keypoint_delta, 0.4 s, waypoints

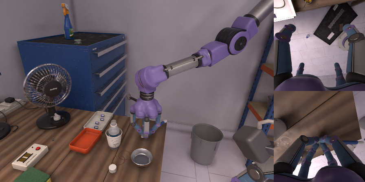R 49 499 634, 0 100 0, 100 0 1, 10, tips 0 -13 179, 12 0 177, -1 16 178, -18 3 179. L 199 240 69, 0 100 0, -38 0 93, 195, tips 0 110 179, 110 0 179, 0 -110 179, -110 0 179. Camera 1132, 1 41 91, 100 -2 0

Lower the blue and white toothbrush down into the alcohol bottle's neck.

R507447500409467481387484475t499512494i487503493m501483490r518493490 L500500500
